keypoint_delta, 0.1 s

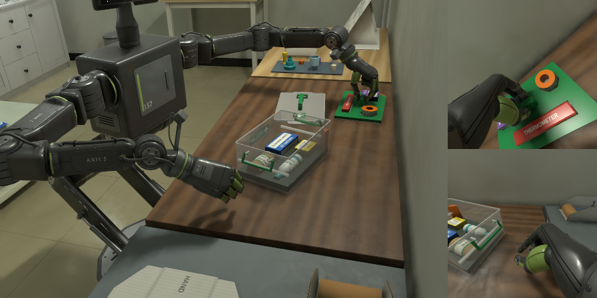R -12 558 816, 40 79 48, 85 -11 -52, 0, tips 15 37 124, 16 57 126, 6 44 75, -10 40 66, -21 39 59. L 438 577 1336, 1 100 0, -91 1 41, 9, tips 15 -34 124, 24 -58 125, 6 -57 126, -10 -40 60, -21 -40 54. Base. Camera 1396, -3 49 87, 100 6 0

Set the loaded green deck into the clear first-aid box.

R500500500496501502504500498t500500500i500500499m500500499r500500500l501500500 L499484499508499496492499503t501483494i499508497m500509496r500499497l500500499 B500500500
